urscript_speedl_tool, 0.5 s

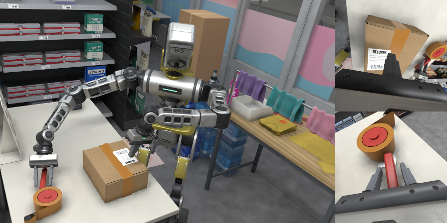R -421 924 1004, 19 62 -76, -97 0 -24, 46. L -63 779 1074, -31 95 -1, -77 -25 -58, 0. Base. Camera 956, 5 46 89, 99 -12 0

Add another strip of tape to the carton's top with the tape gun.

speedl(in_tool([-0.005, 0.000, 0.006, 0.00, 0.00, 0.00]), a=5) # right
rq_move(242) # right
speedl(in_tool([0.000, 0.000, 0.000, 0.00, 0.00, 0.00]), a=5) # left
rq_move(255) # left
set_base([0.000, 0.000, 0.000])
